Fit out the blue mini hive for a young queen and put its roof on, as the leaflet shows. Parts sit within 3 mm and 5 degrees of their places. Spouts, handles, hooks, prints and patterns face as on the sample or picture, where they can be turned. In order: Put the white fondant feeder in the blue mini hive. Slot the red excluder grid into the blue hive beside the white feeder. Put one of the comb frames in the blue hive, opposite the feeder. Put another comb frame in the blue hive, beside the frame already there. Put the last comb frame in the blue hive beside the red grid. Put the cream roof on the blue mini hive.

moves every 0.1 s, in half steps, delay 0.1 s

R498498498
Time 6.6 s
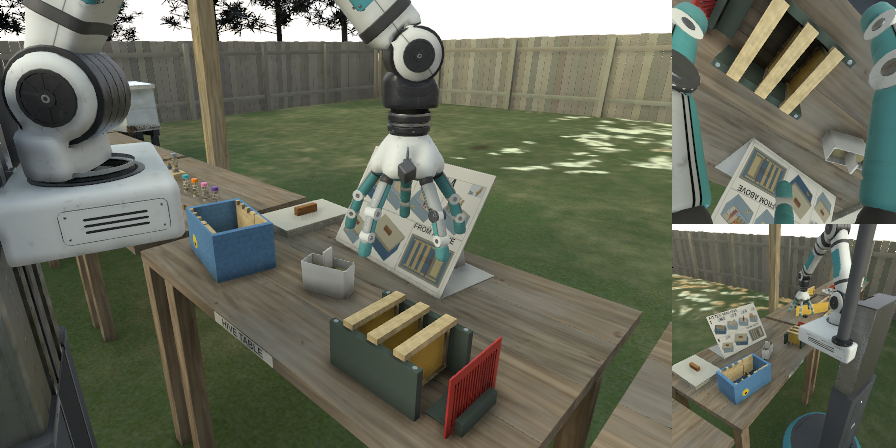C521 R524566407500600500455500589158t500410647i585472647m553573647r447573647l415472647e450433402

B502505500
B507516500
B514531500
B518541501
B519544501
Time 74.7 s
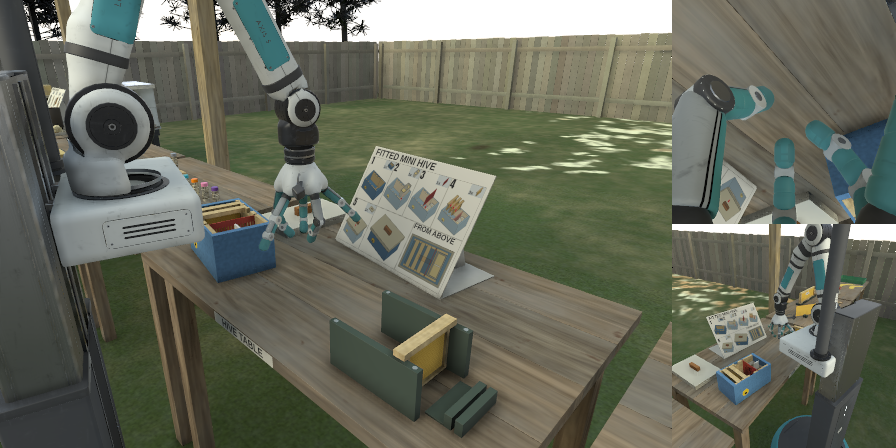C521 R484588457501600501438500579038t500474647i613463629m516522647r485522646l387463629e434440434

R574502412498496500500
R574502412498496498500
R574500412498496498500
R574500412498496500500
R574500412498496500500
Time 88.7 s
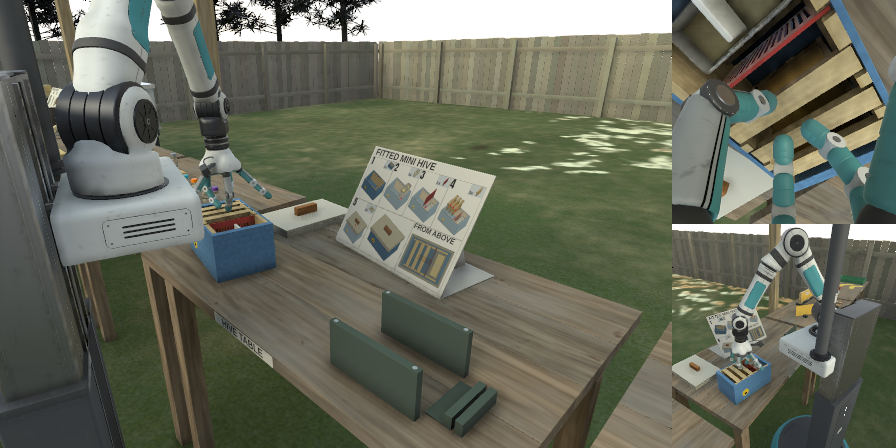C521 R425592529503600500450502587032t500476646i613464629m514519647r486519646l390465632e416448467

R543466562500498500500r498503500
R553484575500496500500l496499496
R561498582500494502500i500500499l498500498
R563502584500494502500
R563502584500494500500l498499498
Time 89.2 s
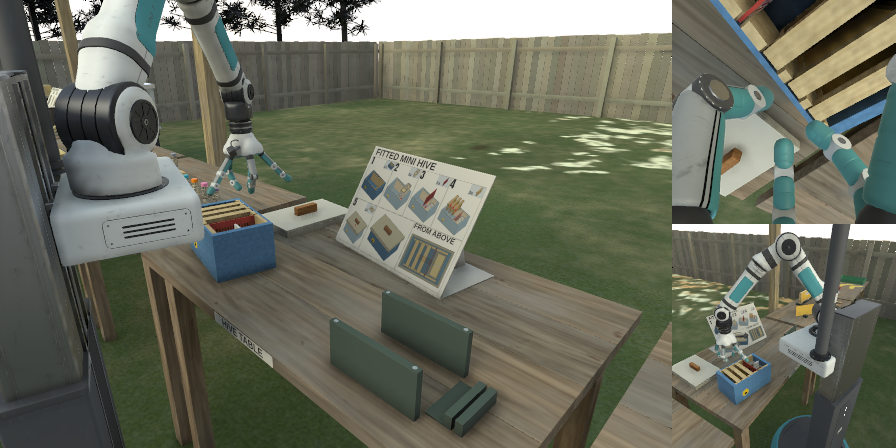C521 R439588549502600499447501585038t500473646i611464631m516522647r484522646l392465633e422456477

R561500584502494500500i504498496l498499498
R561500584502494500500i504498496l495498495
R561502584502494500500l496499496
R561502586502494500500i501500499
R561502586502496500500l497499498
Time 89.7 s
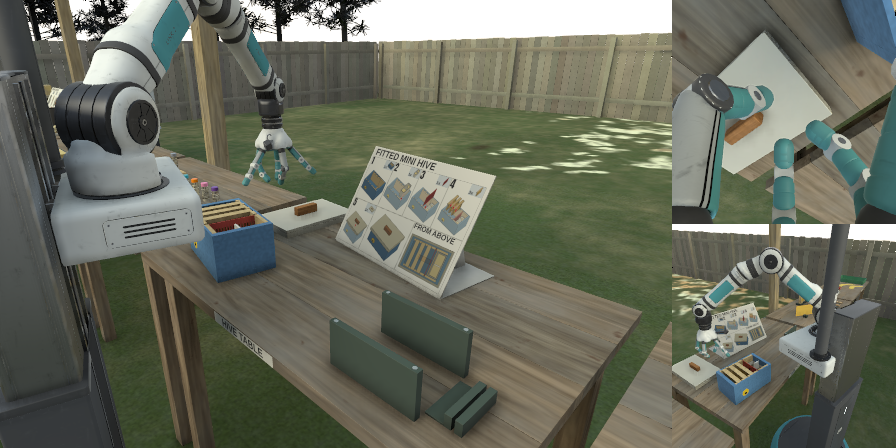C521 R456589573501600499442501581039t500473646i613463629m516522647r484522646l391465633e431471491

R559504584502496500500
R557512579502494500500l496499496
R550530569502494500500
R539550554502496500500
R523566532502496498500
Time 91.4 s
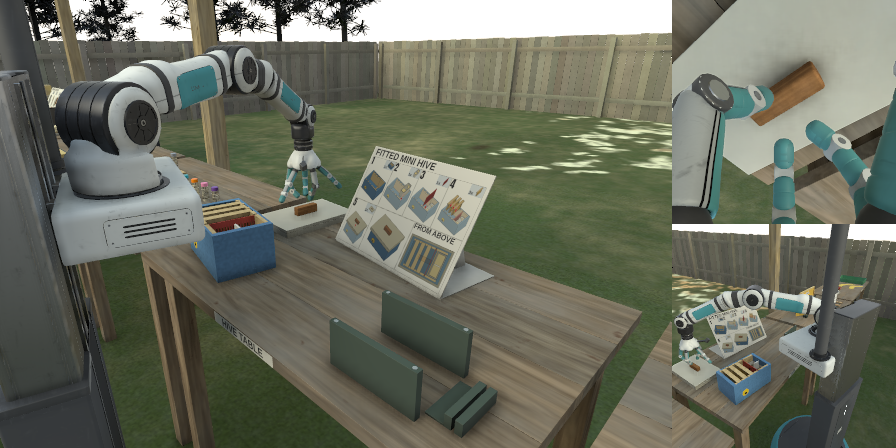C521 R472610596500600500437500578039t500473646i613463629m516522647r484522646l387464629e440510506

hold
hold
R498512496
R498530496
R498540496
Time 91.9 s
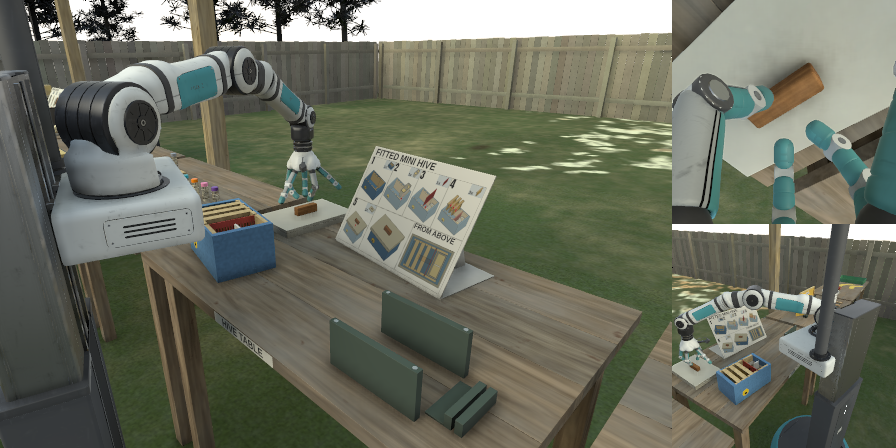C521 R472614596500600500437500578039t500473646i613463629m516522647r484522646l387464629e440512506

R498540498
R498530498
R498520496
R500508496
hold
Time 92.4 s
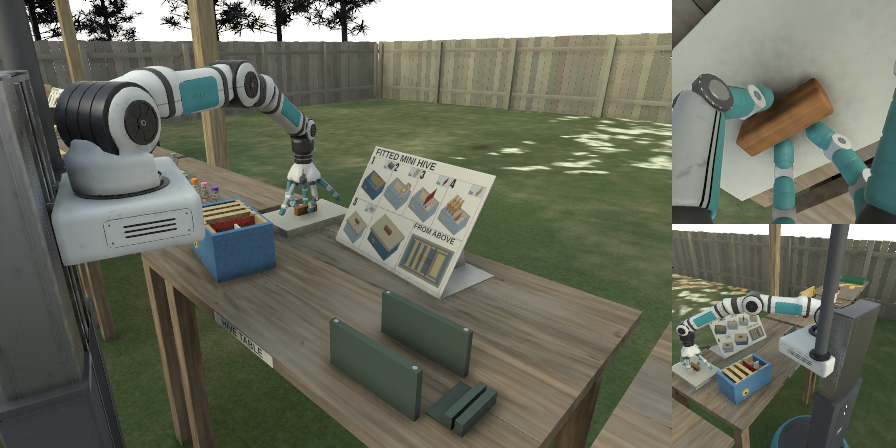C521 R472621596500600500437500578039t500473646i613463629m516522647r484522646l387464629e440518507

hold
Rt500501500m499499500r501499500
Rt500505500m497496500r503496500
hold
Rt500505500m497496500r503496500
Rt500505500m497496500r503496500
Rt500505500m497496500r503496500
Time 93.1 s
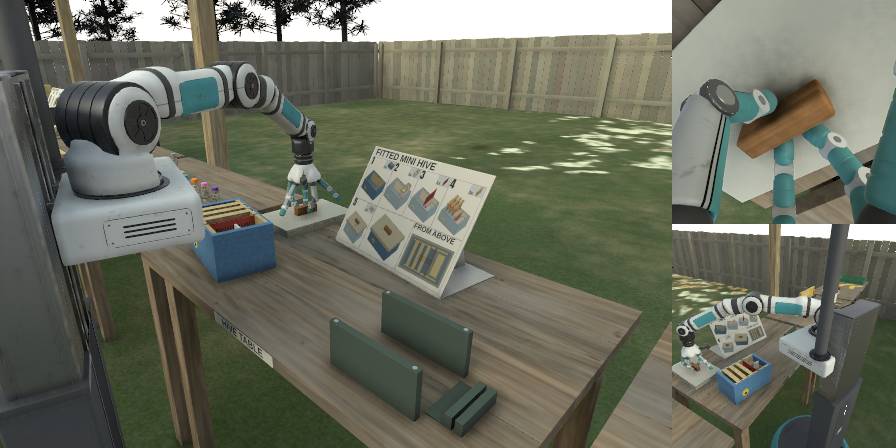C521 R472621596500600500437500578028t500478646i613463629m513518647r487518647l387464629e440518507

Rt500505500m496495500r503496500
Rt500501499m499498499r501499499
Rt500506497i498501502m497495497r503495497l502500502
Rt500510494i494502505m495492494r505492495l505502505
Rt500513492m494490493r506490494l506502505
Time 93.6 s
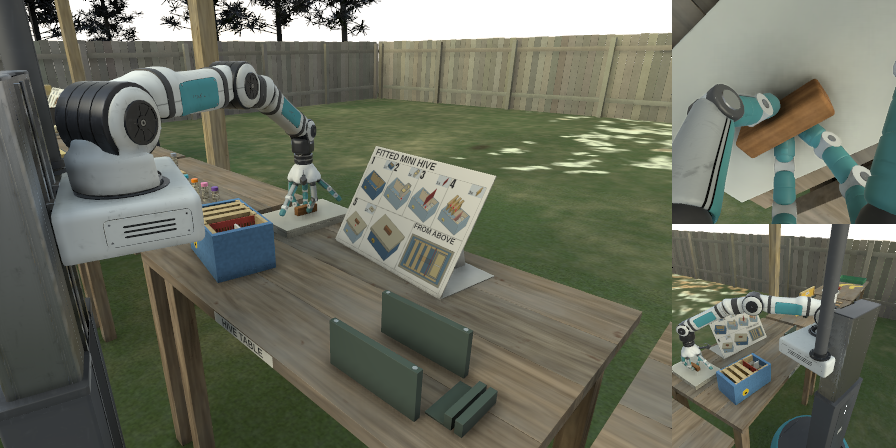C521 R472621596500600500437500578021t500481647i611464631m510515647r490515646l389464630e440518507

Rt500513493i494502505l506502505
Ri494502505m496490495l506502505
Ri494502505r504491495l506502505
Rt500513493i494502504m497490496l506502504
R498492498i494502504r503490495l506502504
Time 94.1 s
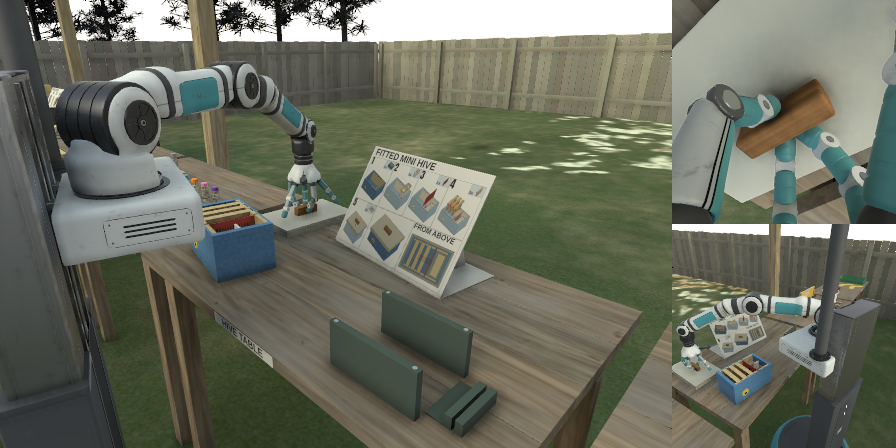C521 R472622596500600500437500578020t500482646i602467638m509515646r491515646l398467638e440518507

R498478498i493502504l506502504
R498462496i493502504m498490495l507502504
R498442496i493502504r502490495
R498428496
R498420496i496501502l503501502
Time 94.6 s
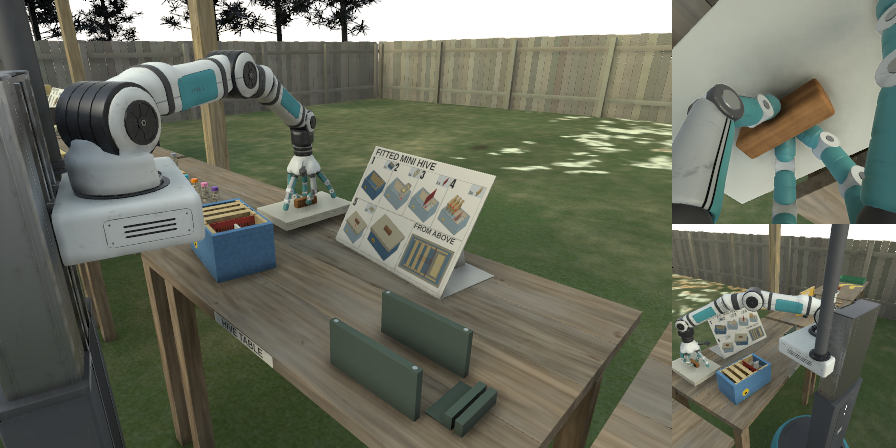C521 R472611596500600500437500578019t500482646i592470644m509514646r490514646l407470643e440510506

R498422496
R500422498
R498424496i498501501m499490495l501500500
R493422487
R486424479500498500500r501490496
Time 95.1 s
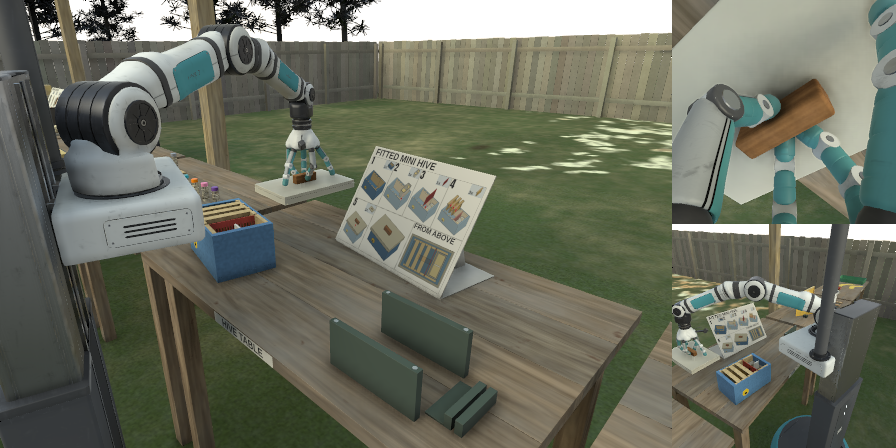C521 R471590595500600500437500578020t500482646i590471645m509514646r491514646l409470645e439496503

R474438459500490500500m499489496l501500500
R461458442500480500500
R460476436500472500500
R461490440498466500500
R463498444498464500500m500489495r500489496l501501500
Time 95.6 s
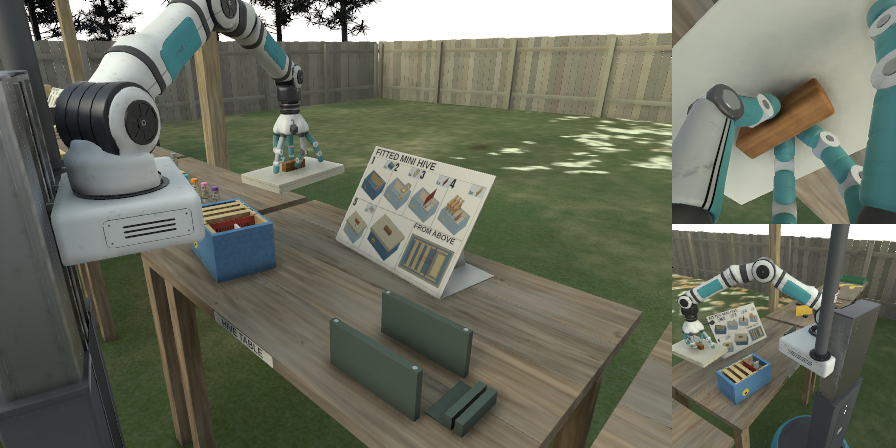C521 R462581582500600500423500564020t500481646i589471645m509514646r490514646l410471645e433475493

R463498446500464500500
R465496445500464500500
R465496443500464502500
R463498444500464502500
R463498444498466500500
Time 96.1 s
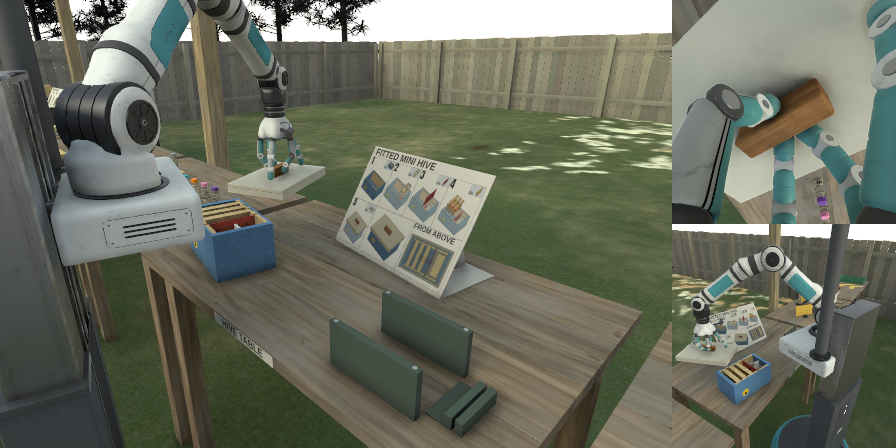C521 R453581567500600501406500534019t500481646i589471645m510514646r490514646l411471645e428463484

R463498444498466500500m501489495r500489495
R463498444500464500500
R465498445500464500500
R465498445500464500500
R463498444500464500500t500515492m502490496r499490496
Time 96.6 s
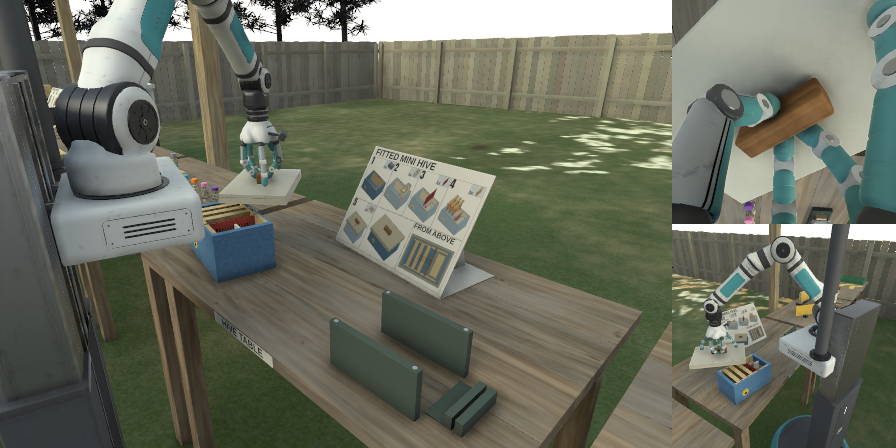C521 R443582553500600500400500501019t500481647i589471645m510513646r490514646l411471645e424455476

R463498444500464500500
R463498444500464500500
R463498444498466500500
R465500445498466500500
R465502445500464500500
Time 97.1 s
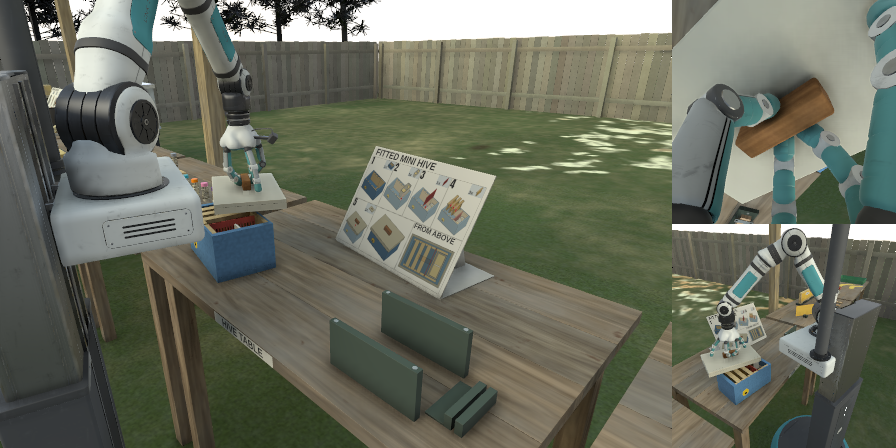C521 R433582539501600500405500468020t500481647i589471645m510513646r490514646l411471645e419448467

R463506442500466502500
R461510442500470502500r498490496
R468510453500482500500
R479508466500492500500
R490504481m503490497r497489496
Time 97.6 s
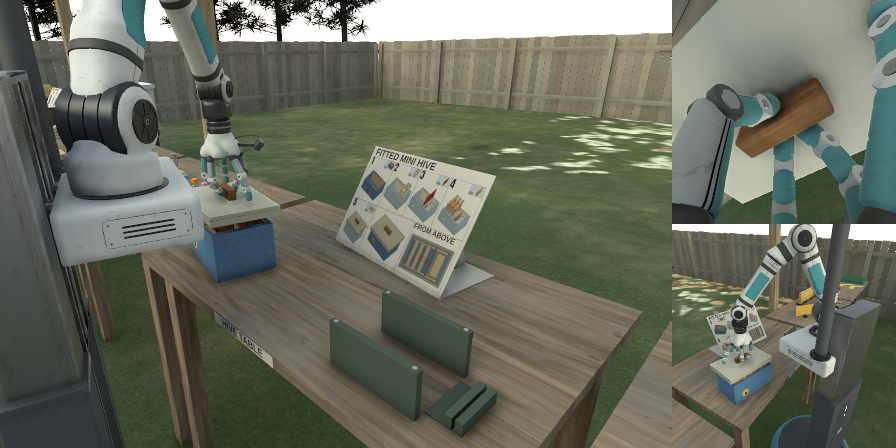C521 R424585526500600500415500448020t500481647i589471645m510513646r490514646l411471645e416445460

hold
R500498498
hold
hold
hold
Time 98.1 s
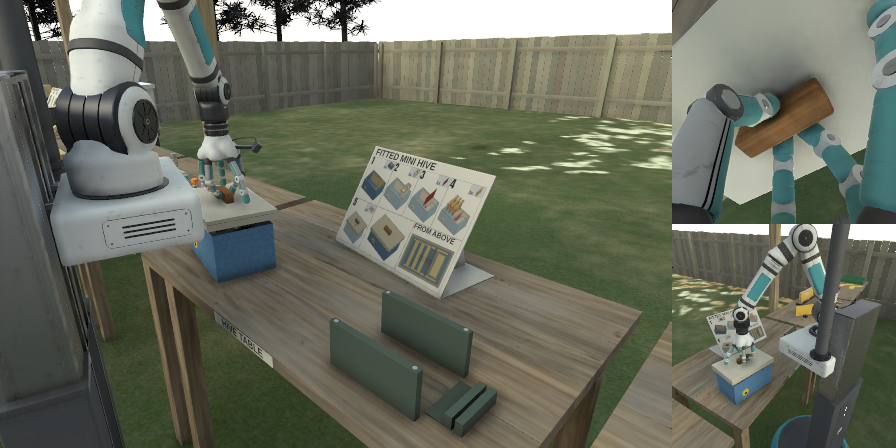C521 R424586525500600500415500448020t500481647i589471645m511513646r489513646l411471645e415445460

hold
R502498498
hold
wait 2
R498500498500500498500
R498504498
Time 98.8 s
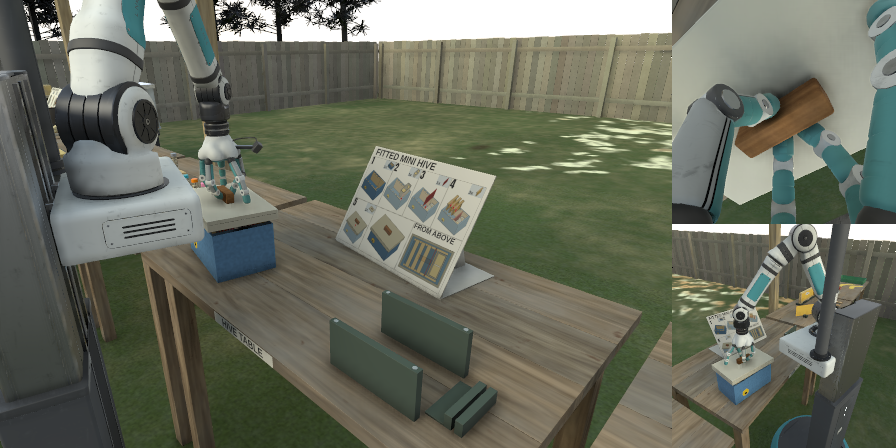C521 R424586525500600500415500448020t500481647i589471645m511513646r489513646l411471645e415445460

R498508498498498498500
R498510498498498496500
R500508498498500498500
R500506496
R500506496
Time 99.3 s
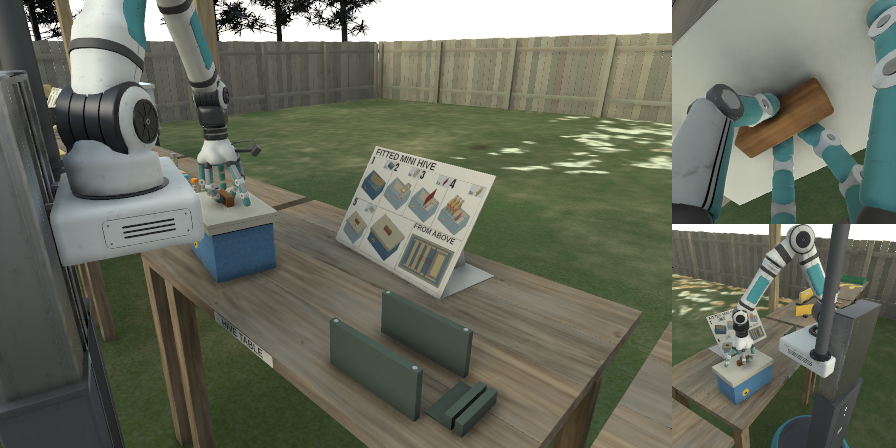C521 R424589525502600498415501447020t500481647i589471645m511513646r489513646l411471645e415446463

R500508496t500516491r497490497
R500508498
R500506498
R498506498
R498506498
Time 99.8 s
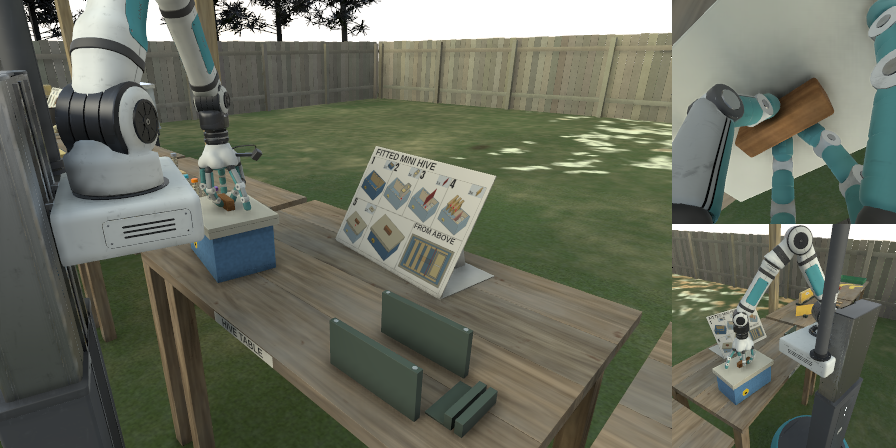C521 R424592525502600498415501447021t500481647i589471645m511514646r489514646l411471645e416447465

R500506498
R500506498
R500508498
R500506498r499490496
R500502498
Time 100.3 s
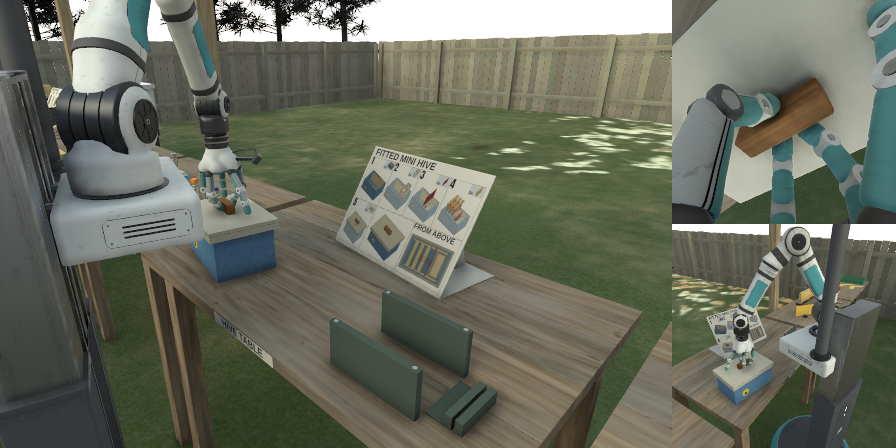C521 R424594525502600498415501447021t500481647i589471645m511514646r489514646l411471645e416448467

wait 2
Rt500511495m500494498r500494498
Rt500503499m500498500r500498500
Rt500499500m501500500r499500500
R500500496m501500500r499500500
Rt500499499m501501499r499501499
hold
Rt500497500i503499499m503504500r497504500l497499499
Rt500496500m503504500r497504500
Rt500497500i504499498l496499498
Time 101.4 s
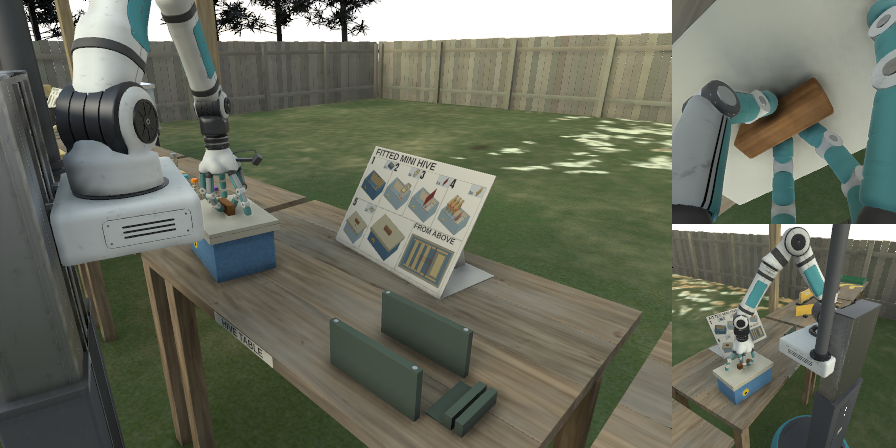C521 R424594525502600498415501447028t500477647i591471645m513517646r487517646l410471644e416448467

Rt500499500i511496493l489496493
Rt500501500i512496492l487496492
Ri513496491m500501500l488496492
Ri512496491l491497494
Ri509497493r500501500l493497494
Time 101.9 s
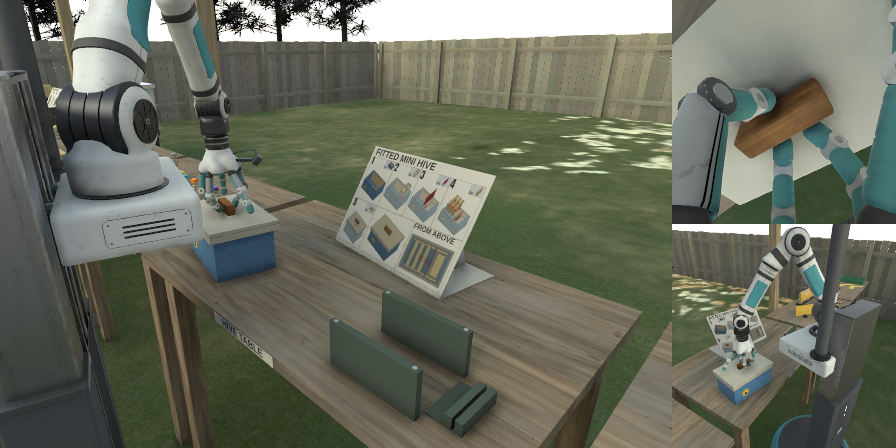C521 R424594525502600498415501447033t500476647i605466636m515519646r485519646l396467636e416448467

Ri506498495l494498495
R500494498l495498496
R500482498
R498466498
R499450494
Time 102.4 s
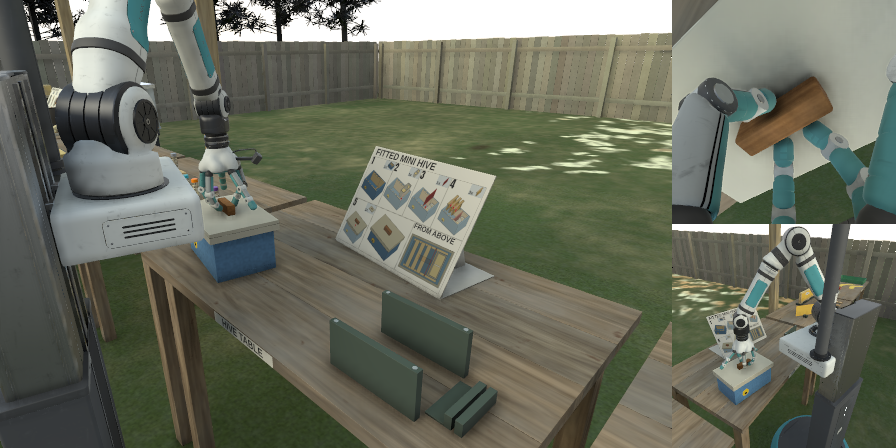C521 R424592525502600499415501447033t500476647i612464630m515520646r485520646l387463629e415447464

R497440488
R494436473
R490440459
R487448445
R486456436
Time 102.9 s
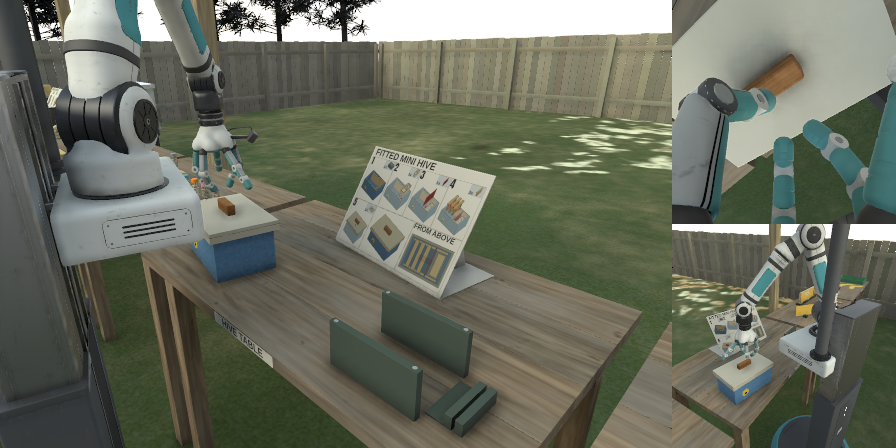C521 R423576519502600499415501447033t500476647i612464630m515520646r485520646l387463629e413440446

R486462432
R485470438
R488480455
R495488471
R499494488
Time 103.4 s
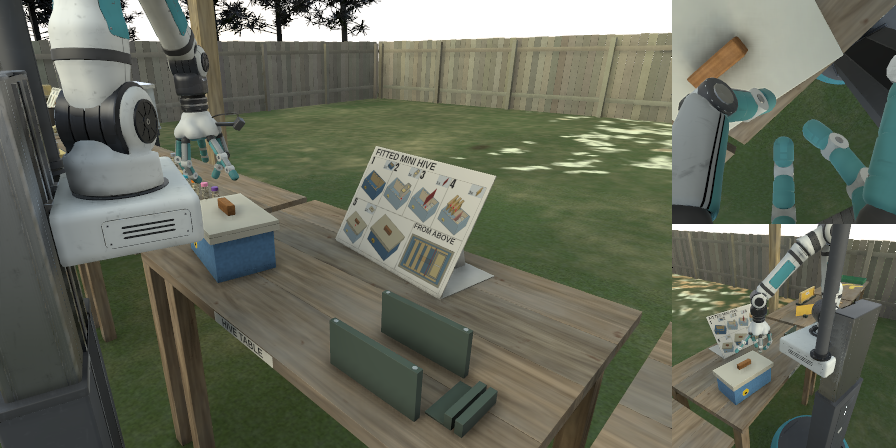C521 R419568504502600499415501447033t500476647i612464630m515520646r485520646l388463630e411437429

hold
R500498498
hold
hold
hold
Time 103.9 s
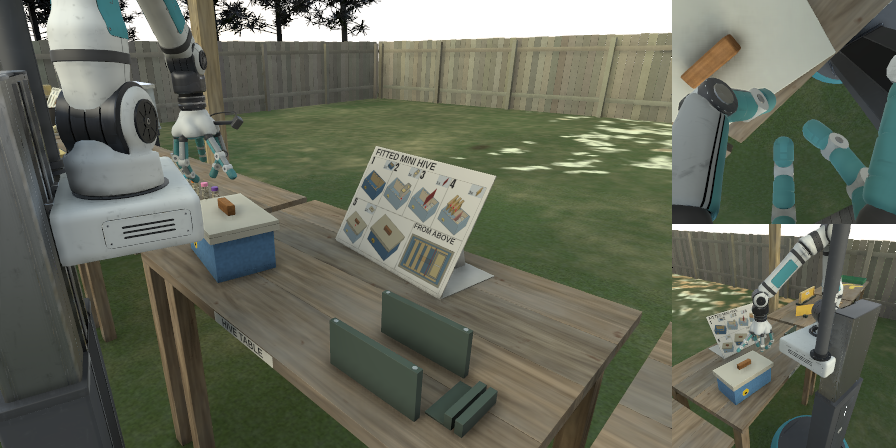C521 R419568503502600499415501447033t500476647i612464630m515520646r485520646l388463630e411437429

hold
hold
hold
hold
hold
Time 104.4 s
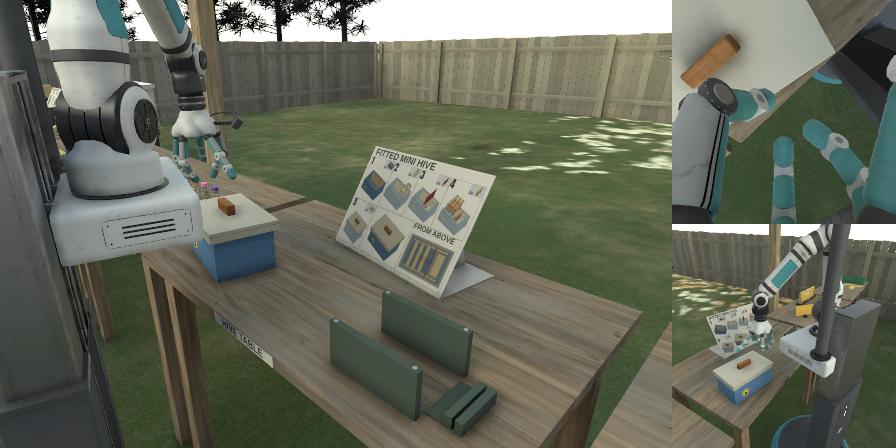C521 R419568503502600499415501447033t500476647i612464630m515520646r485520646l388463630e411437429

done
